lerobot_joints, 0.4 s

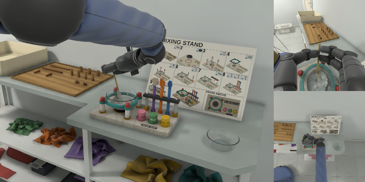R joints 86 71 -101 99 -34 46 139, 735 -329 175, 5 88 -47, 100 -7 -1, 0, tips 0 -12 159, 15 9 160, -15 9 160. Torso joints 743. Base. Camera 134 -1137 518, 62 68 -40, 75 -66 3
{"j1.pos": 86.0, "j2.pos": 70.9, "j3.pos": -101.1, "j4.pos": 99.2, "j5.pos": -34.2, "j6.pos": 45.8, "j7.pos": 138.8, "grip.pos": 0, "thumb_x.pos": 0.0, "thumb_y.pos": -11.9, "thumb_z.pos": 158.5, "index_x.pos": 15.2, "index_y.pos": 8.7, "index_z.pos": 159.9, "middle_x.pos": -15.2, "middle_y.pos": 8.6, "middle_z.pos": 159.9, "t1.pos": 743.1, "forward.pos": 0.0, "left.pos": 0.0, "turn_left.pos": 0.0}

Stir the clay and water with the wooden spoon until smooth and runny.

{"j1.pos": 83.9, "j2.pos": 69.7, "j3.pos": -102.3, "j4.pos": 98.1, "j5.pos": -31.7, "j6.pos": 45.0, "j7.pos": 137.9, "grip.pos": 0, "thumb_x.pos": 0.0, "thumb_y.pos": -5.0, "thumb_z.pos": 155.2, "index_x.pos": 15.2, "index_y.pos": 2.8, "index_z.pos": 157.0, "middle_x.pos": -15.2, "middle_y.pos": 2.8, "middle_z.pos": 156.7, "t1.pos": 742.7, "forward.pos": 0.0, "left.pos": 0.0, "turn_left.pos": 0.0}
